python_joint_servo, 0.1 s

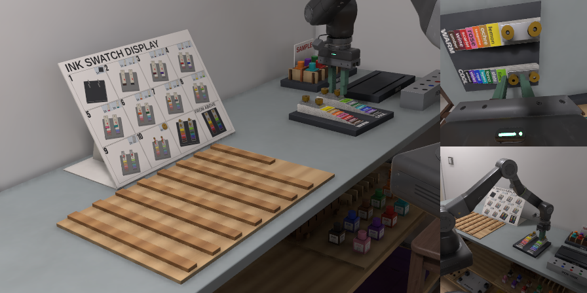R joints 8 61 63 0 56 -113, 669 -147 67, 0 0 -100, 96 27 0, 27. Torso joints 466. Base. Camera -626 911 566, 82 -43 -37, -48 -88 -4
arm.servo_j([0.133, 1.071, 1.102, -0.001, 0.971, -1.980])
arm.gripper.move(0.027)
torso.move(0.466)
base.move(0.000, 0.000, 0.000)

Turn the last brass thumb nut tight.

arm.servo_j([0.132, 1.067, 1.111, -0.003, 0.957, -2.432])
